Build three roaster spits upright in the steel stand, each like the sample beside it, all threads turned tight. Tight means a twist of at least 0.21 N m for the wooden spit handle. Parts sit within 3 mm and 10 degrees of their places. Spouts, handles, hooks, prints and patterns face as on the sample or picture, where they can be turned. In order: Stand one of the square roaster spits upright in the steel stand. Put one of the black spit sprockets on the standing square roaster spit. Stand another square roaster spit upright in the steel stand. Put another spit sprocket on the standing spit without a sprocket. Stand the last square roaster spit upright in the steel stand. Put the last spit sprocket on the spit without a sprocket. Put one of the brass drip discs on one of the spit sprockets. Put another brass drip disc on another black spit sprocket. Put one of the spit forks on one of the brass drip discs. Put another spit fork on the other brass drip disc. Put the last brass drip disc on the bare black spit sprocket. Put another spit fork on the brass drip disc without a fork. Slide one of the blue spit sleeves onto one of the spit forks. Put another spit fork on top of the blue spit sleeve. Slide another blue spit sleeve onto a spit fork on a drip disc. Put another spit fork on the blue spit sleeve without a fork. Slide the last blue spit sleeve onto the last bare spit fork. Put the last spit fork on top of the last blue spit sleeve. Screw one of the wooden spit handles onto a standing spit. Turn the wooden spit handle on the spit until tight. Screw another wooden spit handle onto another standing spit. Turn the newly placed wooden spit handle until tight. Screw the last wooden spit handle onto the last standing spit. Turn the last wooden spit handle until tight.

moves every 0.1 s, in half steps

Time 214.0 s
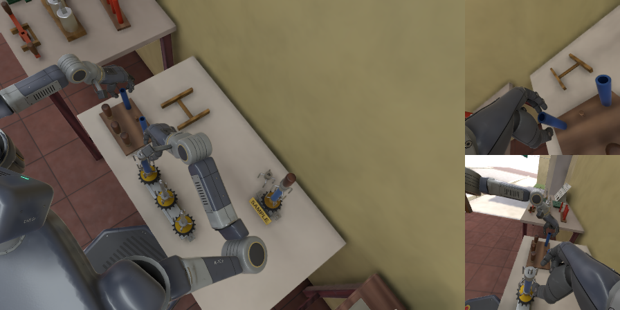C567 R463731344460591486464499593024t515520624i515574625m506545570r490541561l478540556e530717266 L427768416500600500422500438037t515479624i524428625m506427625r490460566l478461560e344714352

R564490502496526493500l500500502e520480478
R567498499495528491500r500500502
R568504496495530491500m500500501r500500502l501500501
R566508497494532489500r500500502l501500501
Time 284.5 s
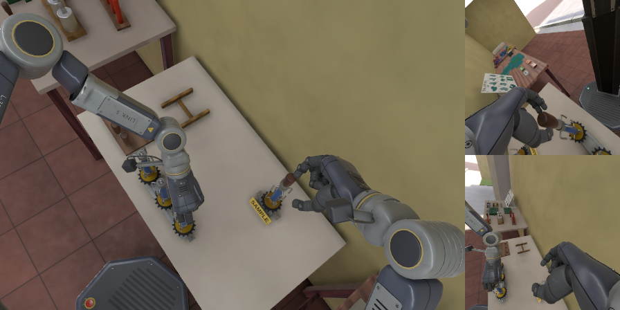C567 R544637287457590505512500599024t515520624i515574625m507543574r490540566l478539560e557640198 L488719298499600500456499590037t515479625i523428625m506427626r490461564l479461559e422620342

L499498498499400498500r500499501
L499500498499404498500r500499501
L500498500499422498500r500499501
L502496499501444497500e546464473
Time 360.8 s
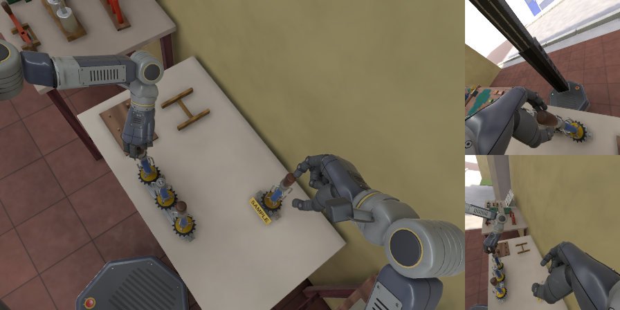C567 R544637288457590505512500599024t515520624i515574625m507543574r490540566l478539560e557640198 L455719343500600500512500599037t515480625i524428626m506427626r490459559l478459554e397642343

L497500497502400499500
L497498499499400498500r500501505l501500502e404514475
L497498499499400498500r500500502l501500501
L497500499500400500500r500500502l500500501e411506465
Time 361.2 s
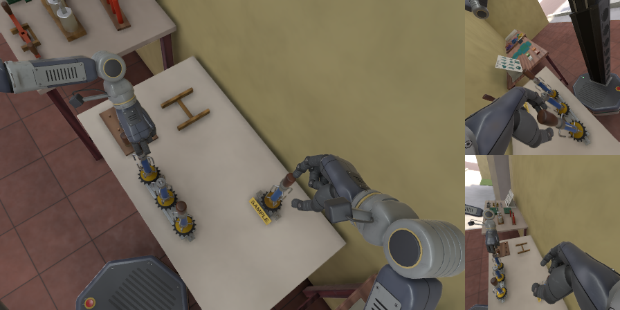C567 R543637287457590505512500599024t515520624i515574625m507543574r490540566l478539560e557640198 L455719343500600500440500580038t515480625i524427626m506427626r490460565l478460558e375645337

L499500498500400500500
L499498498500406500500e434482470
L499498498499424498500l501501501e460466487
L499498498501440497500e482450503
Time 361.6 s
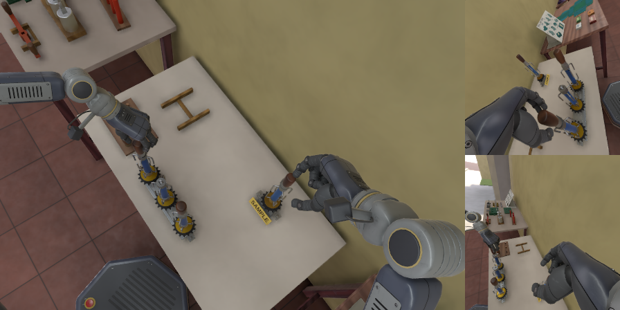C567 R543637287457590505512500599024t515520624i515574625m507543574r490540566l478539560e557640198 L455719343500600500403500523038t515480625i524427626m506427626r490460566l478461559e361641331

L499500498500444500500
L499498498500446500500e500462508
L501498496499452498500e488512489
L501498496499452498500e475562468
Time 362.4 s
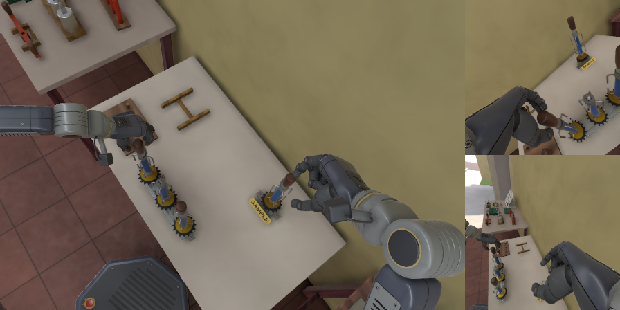C567 R543637287457590505512500599024t515520624i515574625m507543574r490540566l478539560e557640198 L455719342500600499418499442038t515480625i524427626m506427626r490460566l479461560e356657320

L501498502502402499500
L498500501503406501500e577596459
L497500499501422502500
L497500499501444502500
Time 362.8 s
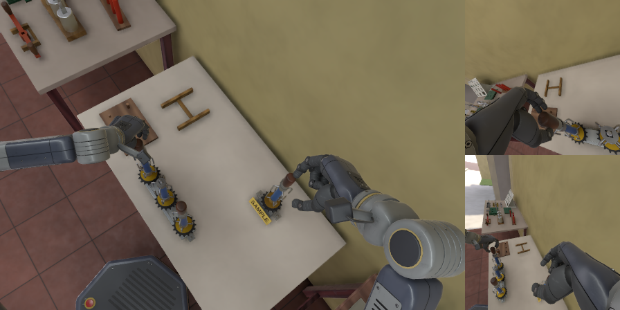C567 R544637287457590505512500599024t515520624i515574625m507543574r490540566l478539560e557640198 L455719343501600500473500404038t515480625i524427626m506427626r490460566l479461560e369679309

L497502497501472502500
hold
hold
hold
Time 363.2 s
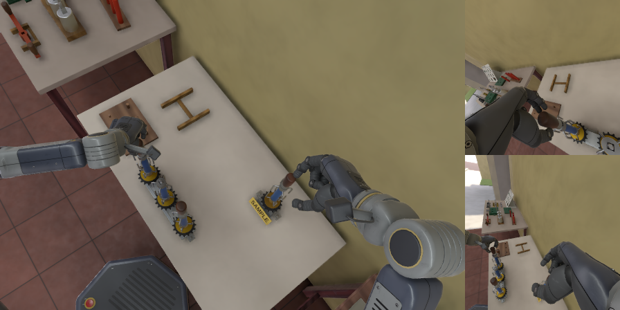C567 R544637287457590505512500599024t515520624i515574625m507543574r490540566l478539560e557640198 L455719343500600500485500401038t515480625i524427626m506427626r490460566l479461560e373682308

Lt500494500i500506500m500505500
hold
Lt500494500i500506500m500506500
Lt500494500i500506500m500506500
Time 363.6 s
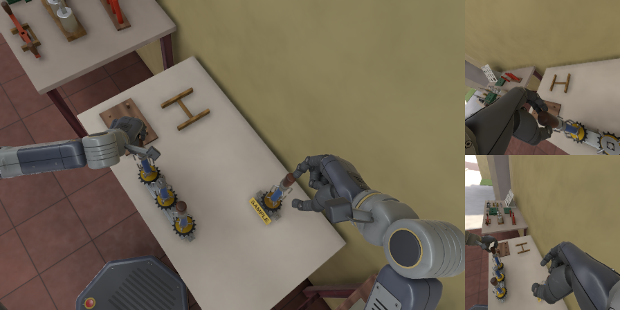C567 R544637287457590505512500599024t515520624i515574625m507543574r490540566l478539560e557640198 L455719342500600500485500401027t515475625i524433626m506432626r490460566l479461560e373681308

Lt500499500i500506500m500506500
Li500501499m500506499
Lt500492498i499504499m500502499
Lt501484496i499506498m500503498r500500497l500500498
Lt501481495i499508498m500505497l501500497
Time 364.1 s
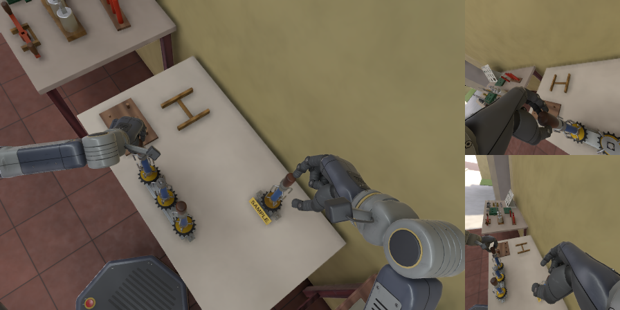C567 R544637287457590505512500599023t515520624i515574625m507543574r490540566l478539560e557640198 L455719342500600500485500401023t515474625i524435626m506435626r490460565l479461559e373681308

Lt501485496i499507498m500505498r500500497
L497500499500506500500i499508498r500500497l501499497
L498498501500528500500
L498498501500554500500t502485496m500506498r500500497l500500498e448456522
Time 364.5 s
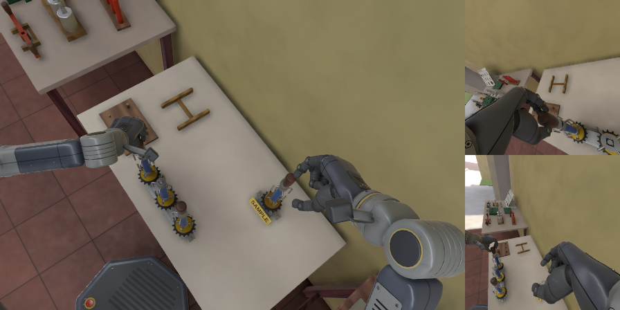C567 R544637287457590505512500599024t515520624i515574625m507543574r490540566l478539560e557640198 L455719343500600500476500403022t515473625i524435626m506435625r490460561l479460555e371680309

L497500499500578500500t502484496r500499497l500500498
L497500497500592500500t502483495i498509497m499507497l500500498e429402547
L497500497498596501500t501481495i498510497m499508497r500499497l500499498
L497500499497592499500l500499498
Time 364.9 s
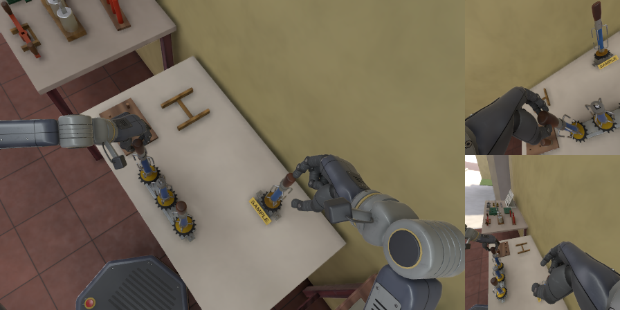C567 R543637287457590505512500599024t515520624i515574625m507543574r490540566l478539560e557640198 L455719342499600500422499438022t516473625i524435626m506436625r490459558l479460553e357660319

L500500500499574498500m500507497r500499498
L498500501499556498500l500499499
L497500499499548498500
L498500501500546500500r500498499
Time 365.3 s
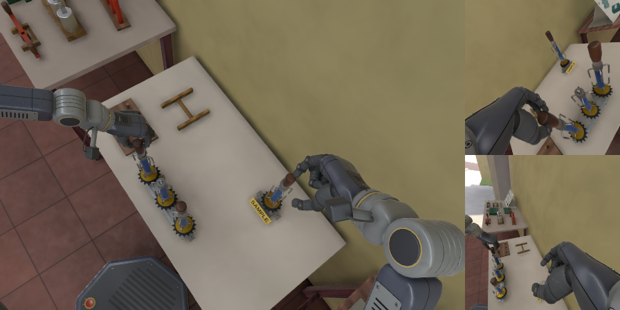C567 R544637288457590505512500599023t515520624i515574625m507543574r490540566l478539560e557640198 L455719342500600500402500481022t515472625i524435626m506436625r490458556l478459551e358636331

L498500501501548502500e517490514
L497500499500552500500
L499500496499554498500
L499498498499560498500
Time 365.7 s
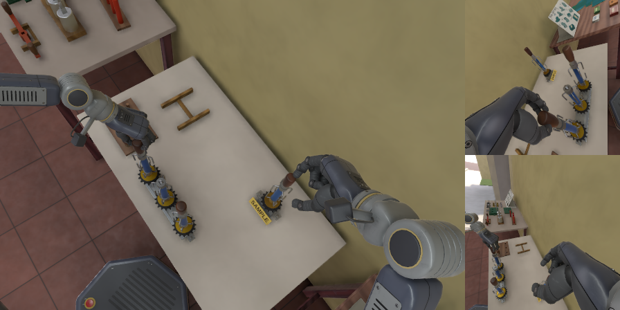C567 R543637287457590505512500599024t515520624i515574625m507543574r490540566l478539560e557640198 L455719343500600500402500519022t515473625i524435626m506436625r490457556l478459551e361639332

L499500498500576500500e543532516
L499500498500592500500
L499500498500600500500e585508536
L499500498500602500500
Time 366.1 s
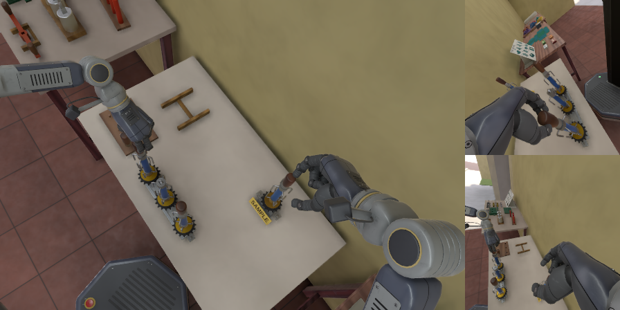C567 R543637288457590505512500599023t515520624i515574625m507543574r490540566l478539560e557640198 L455719343500600499433501575022t515472625i524435626m506436625r490457556l478459551e373644337

L499500498502602499500e602490533
L499500496502602499500
L497500497503602501500e605484520
L497500499501602502500
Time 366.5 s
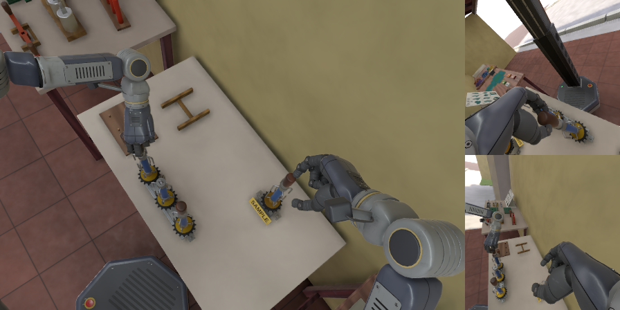C567 R544637287457590505512500599024t515520624i515574625m507543574r490540566l478539560e557640198 L455719342501600500505500600022t515472625i524435626m506436625r490457556l478459551e395641343

L497500499501602502500e589480504
L497500499500598500500
L498500501500582500500e556482497
L497498499500560500500
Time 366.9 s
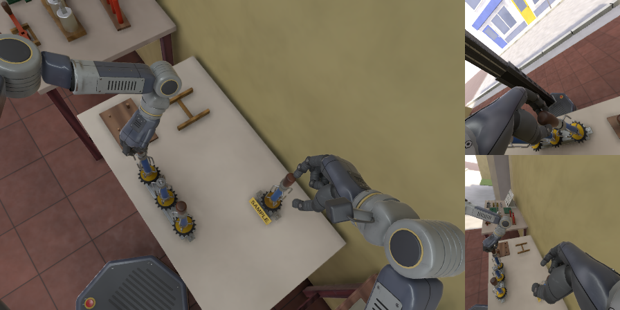C567 R544637287457590505512500599023t515520624i515574625m507543574r490540566l478539560e557640198 L456719343500600499569501572022t515472625i524435626m506436625r490457556l478459551e410638343

L496498499500532500500
hold
hold
L497500499502500499500
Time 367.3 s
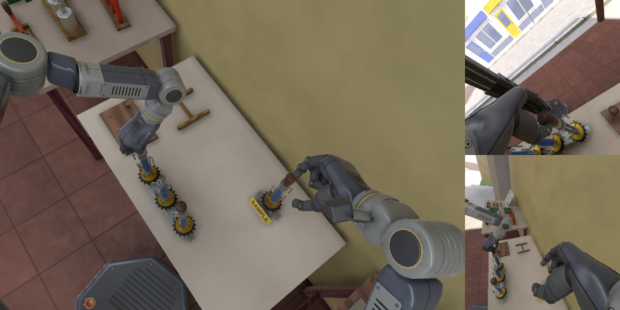C567 R544637287457590505512500599023t515520624i515574625m507543574r490540566l478539560e557640198 L455719343500600499579501561022t515472625i524435626m506436625r490457556l478459551e412637343

Lt500482494i498511497m500506498
hold
Lt500486496i499508497m500505498
Lt500495499i500503499m500502499
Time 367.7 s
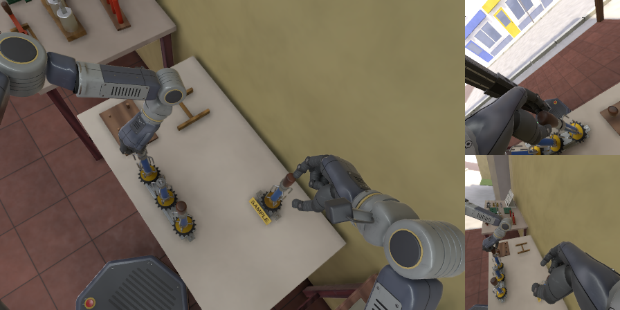C567 R544637287457590505512500599024t515520624i515574625m507543574r490540566l478539560e557640198 L455719343500600500579500561022t515473624i524435626m506436625r490457556l478459551e412637343

L497498497500494500500t501501500i500499500m500499500
L497498497500474500500t501502500i500498500m500498500
L497500499500452500500t501503500i500497500m500497500e479510500
L497500499499428498500t501504500i500496500m500496500
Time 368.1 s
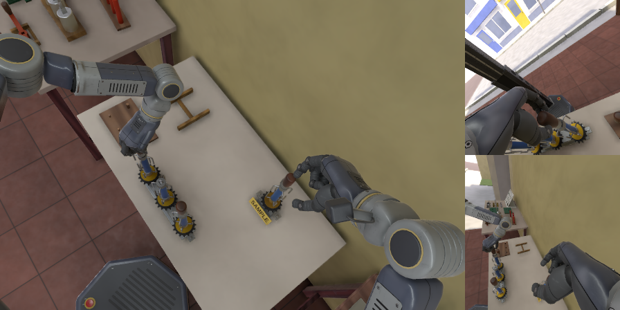C567 R544637287457590505512500599024t515520624i515574625m507543574r490540566l478539560e557640198 L455719342499600500566500575027t515475625i524433626m506433625r490457556l478459551e410638343

L496498499499410498500t500505500i500494500m500494500r500502504l500501501e439518500
L496498499500400500500r500501503l501502505
L497500497500400500500r500502507l500501504e416516493
L497500497500400500500t499500500r500501504l500501503
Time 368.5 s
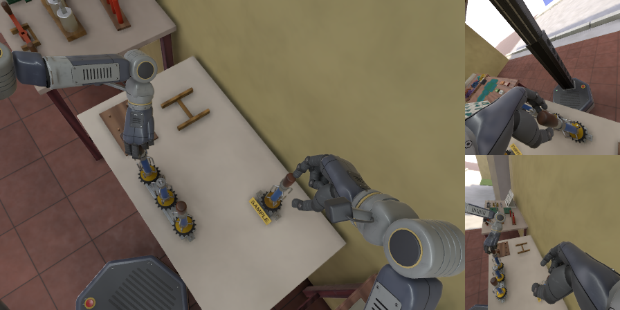C567 R544637287457590505512500599024t515520624i515574625m507543574r490540566l478539560e557640198 L455719342500600500499500600038t515480625i524427626m506427625r490458560l478460555e393642342

L497498499500400500500i499500500r499500504l500500502e403514478
L497498499501400497500t500499500r500500502
L497498499502400499500r500500502l501500502e408504466
L497500497500400500500r500500502e418492467
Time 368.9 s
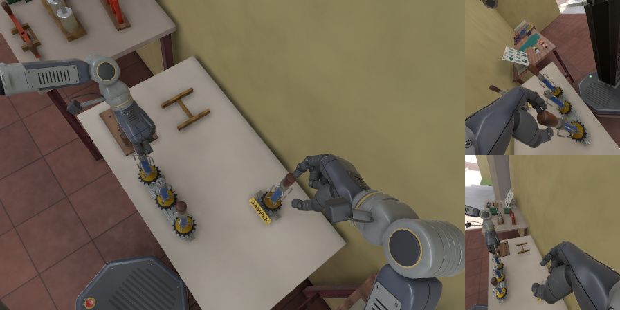C567 R543637287457590505512500599023t515520624i515574625m507543574r490540566l478539560e557640198 L455719342500600500429499571037t515479625i523427626m506427625r490459564l478460557e372644336

L499500498499402498500r500500502l500500502
L499498498499420498500r500501501e454476481
L499498498500440500500l500500501
L500500500500446500500e500444513
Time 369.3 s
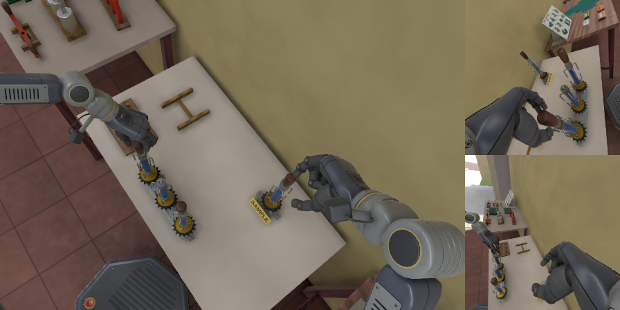C567 R543637287457590505512500599024t515520624i515574625m507543574r490540566l478539560e557639198 L455719342500600500401500517037t515479625i523427626m506427625r490460566l478461559e361638332

L500500500500448500500
L499498496500454500500e507464510
L500498494499458498500e483524486
L501498496499458498500e468578464
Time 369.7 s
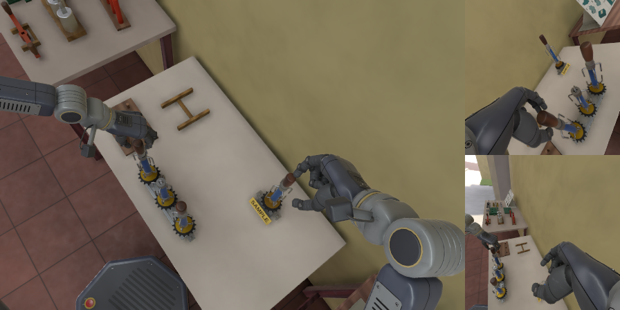C567 R544637288457590505512500599023t515520624i515574625m507543574r490540566l478539560e557640198 L455720342500600500402500482037t515479625i523427626m506427625r490460566l478461559e360632333

L497498499502456499500
L496500501503450501500
L498500501501432502500
L501498502500414500500
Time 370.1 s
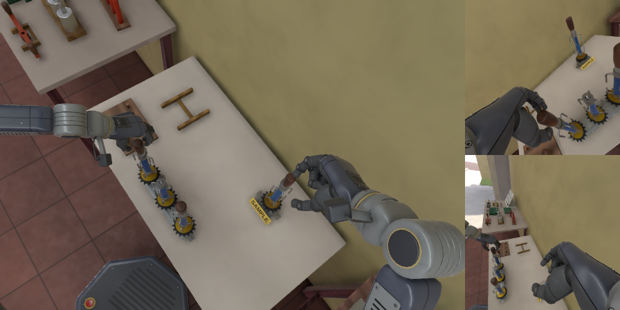C567 R543637287458590505512500599023t515520624i515574625m507543574r490540566l478539560e557640198 L455720342500600499417499444037t515479625i523427626m506427625r490460566l478461559e355655321

L501498502502402499500
L500498500503404501500
L499500498503420501500
L499502496501442502500
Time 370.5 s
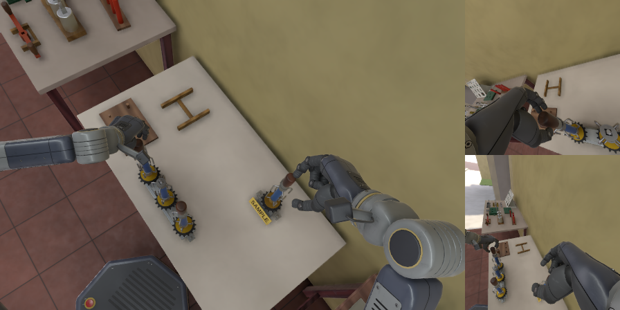C567 R544637287457590505512500599024t515520624i515574625m507543574r490540566l478539560e557640198 L455719342501600500472501404037t515479625i523427626m506427625r490460566l478461559e369679309

L497502497501470502500
hold
L496500499500500500500
L497500499
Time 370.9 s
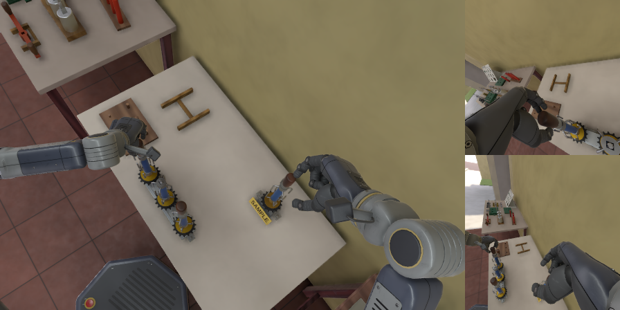C567 R544637287457590505512500599023t515520624i515574625m507543574r490540566l478539560e557640198 L455719342500600500485500401037t515479625i523427626m506427625r490460566l478461559e373682308

L499500498500500500500t500494500i500505500m500505500
hold
Lt500495500i500506500m500505500
L497498499t500495500i500506500m500505500
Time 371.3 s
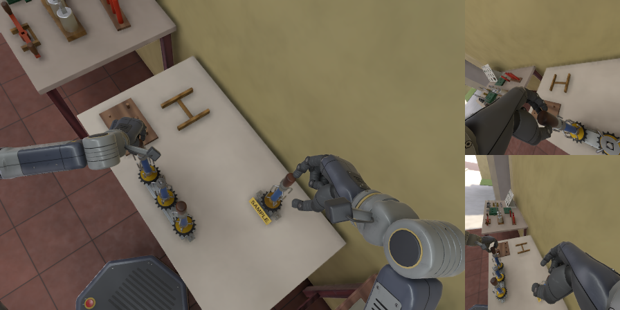C567 R544637287457590505512500599024t515520624i515574625m507543574r490540566l478539560e557640198 L455719342500600500485500401027t515474625i523432626m506432625r490460566l478461559e373682308

Lt500500499i500506500m500505500
Li500501500m500505500
Lt500493498i500503499m500501499
Lt501485497i499505498m500502498r500500498l501500498
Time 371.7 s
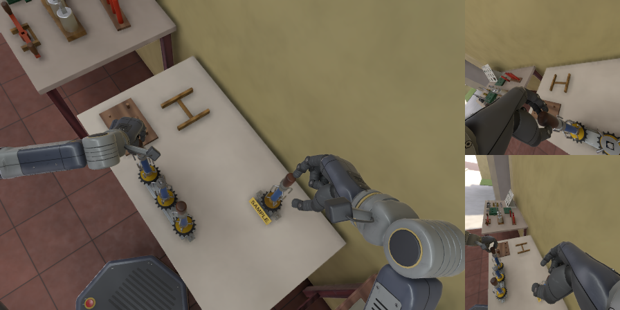C567 R544637287457590505512500599023t515520624i515574625m507543574r490540566l478539560e557640198 L455719342500600500485500401024t515474624i524435626m506435625r490460566l478461559e373682308

Lt502481496i499508498m500505498r500500497
Lt501487497i499507498m500505498r500500497l501500497
L497498499500506500500m500506498r500500497
L498500501500526500500t501488497i499508498r500500497l500500498
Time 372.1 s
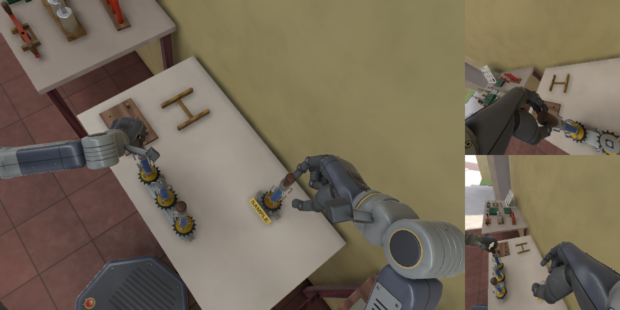C567 R544637287457590505512500599024t515520624i515574625m507543574r490540566l478539560e557640198 L455719342500600500484500401023t515472624i524434626m506434625r490460562l479461556e373682308

L498500501500550500500t501487497r500500497l500500498
L497500499500576500500t501486496i499509497r500500497l500499498
L497500499500592500500t501485496m500507497r500499497l500499498
L497500497498596501500t501483495i498510497m500508497l500499498e439384561
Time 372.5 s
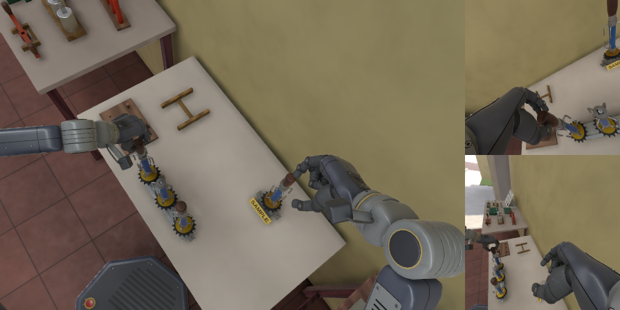C567 R543637287457590505512500599024t515520624i515574625m507543574r490540566l478539560e557640198 L455719342499600500429500429022t515472624i524435625m506435625r490460558l479460553e360669313

L497500497497592499500r500499498l500499498
L497500499499576498500
L500500500499558498500r499499499l500499499
L499500498499550498500
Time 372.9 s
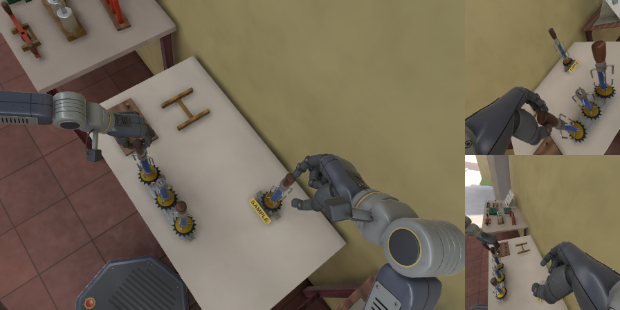C567 R544637288457590505512500599024t515520624i515574625m507543574r490540566l478539560e557640198 L455719342500600500403500476022t515472624i524435625m506435625r490459557l478458551e356643328

L498500501500548500500
L498500501500548500500r500498499e520484517
L499500498500552500500
L499498496499556498500
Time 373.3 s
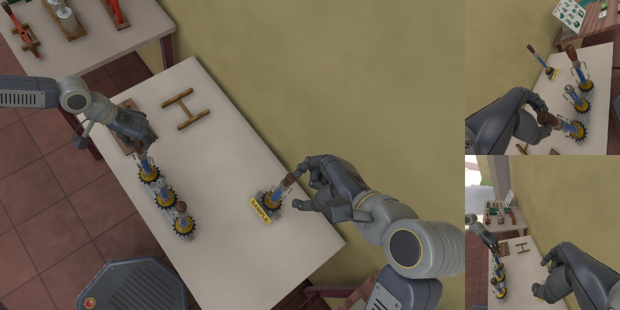C567 R544637287457590505512500599024t515520624i515574625m507543574r490540566l478539560e557640198 L455719342499600500401499514022t515472624i524435625m506435625r490457556l478458551e360637332

L499498496499560498500
L499500498500576500500e543532516
L499500498500592500500
L501500497500600500500e587508538
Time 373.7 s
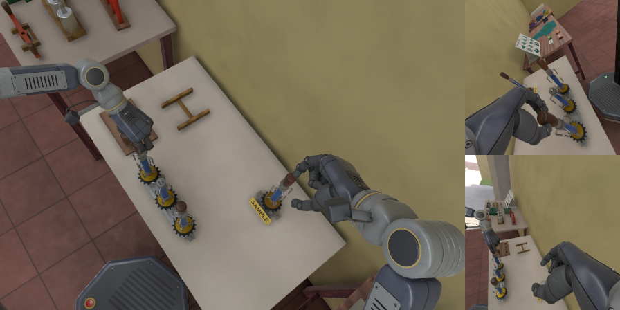C567 R543637288457590505512500599023t515520624i515574625m507543574r490540566l478539560e557640198 L455719342500600500427500568022t515472624i524435625m506435625r490457556l478458551e368645335

L501500497500602500500
L497500499500602500500e603488535
L497500497500602500500
L497500497502602499500e602484518
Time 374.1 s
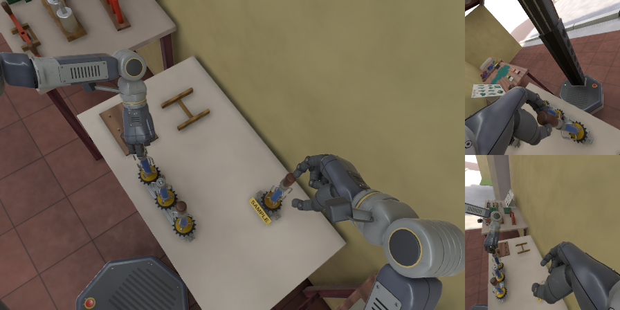C567 R544637288457590505512500599023t515520624i515574625m507543574r490540566l478539560e557640198 L455720342500600500496500600022t516472624i524435625m506435625r490457556l478458551e389643342

L497500497502602499500
L497500499501600502500e592480505
L497498499501596502500
L497498499500582500500
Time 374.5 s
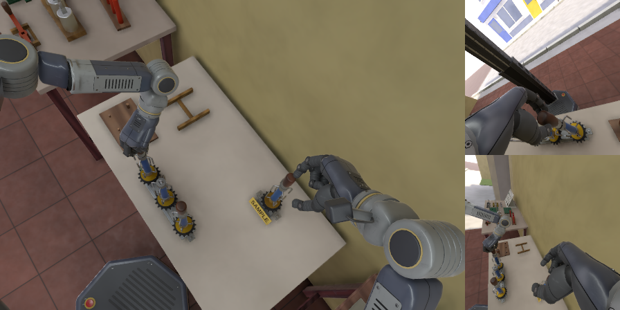C567 R544637287457590505512500599023t515520624i515574625m507543574r490540566l478539560e557640198 L455720342500600500564500577022t516472624i524435625m506435625r490457556l478458551e407639343

L497498499500562500500e541488498
L497498499500532500500
L496498499500510500500
hold
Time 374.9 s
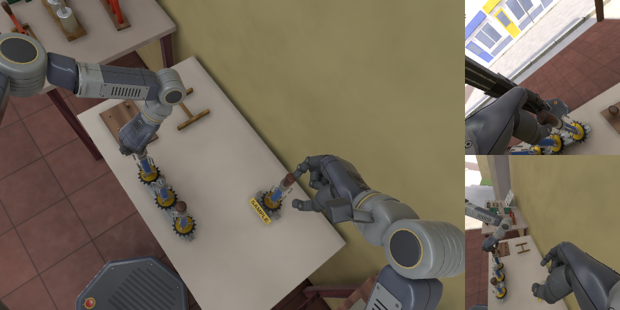C567 R544637287457590505512500599024t515520624i515574625m507543574r490540566l478539560e557640198 L455719342500600500579500561022t516472624i524435625m506435625r490457556l478458551e412637343

hold
L497500499500498500500t500487497i499507498m500506498
L499500496500494500500t500496499i500502499m500502499
L499498496500474500500t500501500i500499500m500499500
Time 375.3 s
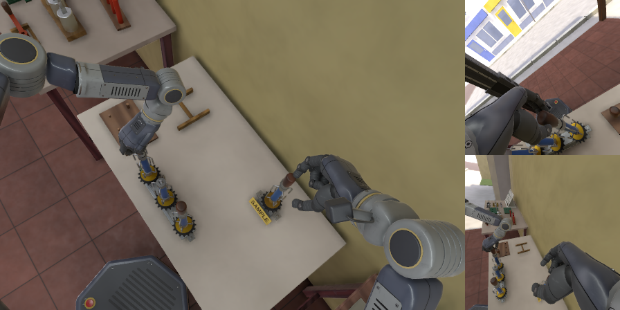C567 R544637287457590505512500599023t515520624i515574625m507543574r490540566l478539560e557640198 L455719342500600500576500564024t515473624i524434625m506434625r490457556l478458551e412637343

L497498499500452500500t500502500i500498500m500498500e479510500
L496500499500428500500t501503500i500497500m500497500
L496500499502408499500t501504500i500496500m500496500e442518501
L496500499500400500500t500505500i500495500m500495500r500502503l501502502
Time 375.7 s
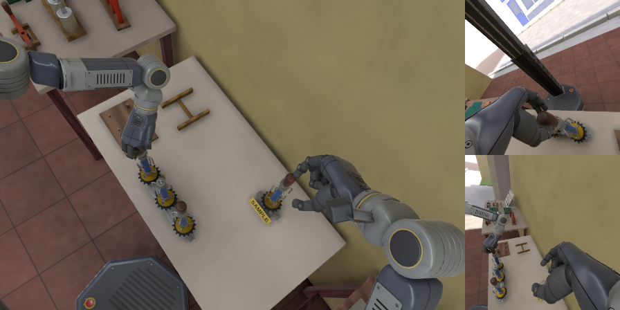C567 R544637287457590505512500599024t515520624i515574625m507543574r490540566l478539560e557640198 L455720342499600500527500596032t516477624i524430625m506430625r490457556l478458551e403640343

L496498499499400498500t500503500r500501503l500501503e416520493
L497498499499400498500r500502506l500502505
L497498497500400500500r500501504l500501504e405512479
L497498497500400500500
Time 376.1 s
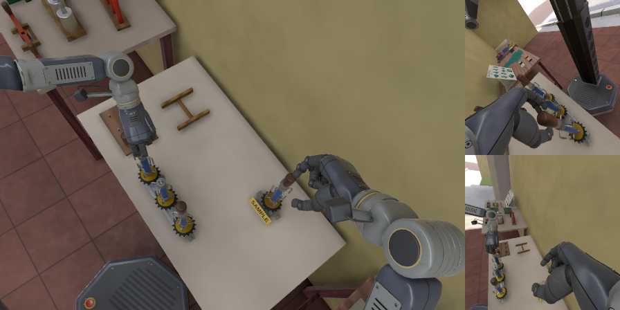C567 R543637287457590505512500599024t515520624i515574625m507543574r490540566l478539560e557640198 L455719342500600500452500588037t515479624i524427625m506427625r490459562l478461556e382644340

L497500499502400499500r500500502l501500502e408506466
L499500498500400500500r500500502
L499498498500404500500r500500502l500500502e430484470
L499498496499420498500r500500502
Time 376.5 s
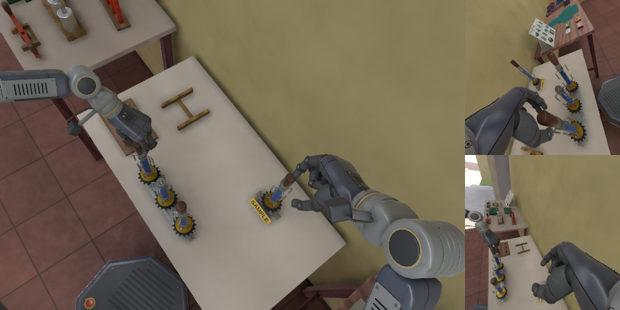C567 R543637287457590505512500599023t515520624i515574625m507543574r490540566l478539560e557640198 L455720342500600500406500533037t515479624i524427625m506427625r490459564l478461559e364643333

L499498498501438497500l500500501e477452499
L500500500502446499500
L500500500500450500500r500501501
L501498496498454501500e504474507
